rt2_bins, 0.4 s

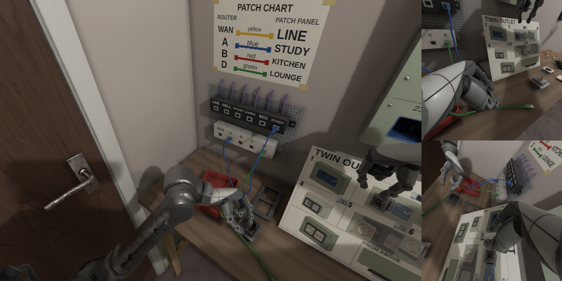R 537 -248 1068, 0 -10 -99, 59 80 -8, 11, tips 15 31 134, 16 70 136, 7 47 80, -11 43 71. L 441 28 908, -30 -57 -77, -87 49 -2, 12, tips 15 -31 135, 16 -70 135, 7 -47 80, -11 -43 71. Base. Head 19 37. Camera 137 27 1429, 76 26 -60, 32 -95 0

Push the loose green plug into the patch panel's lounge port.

0 128 128 128 128 128 128 227 128 128 128 128 128 128 128 128 128 128 128 128 99 82 102 127 128 89 227 128 128 128 128 128 128 128 128 128 128 128 128 128 128 128 128 128
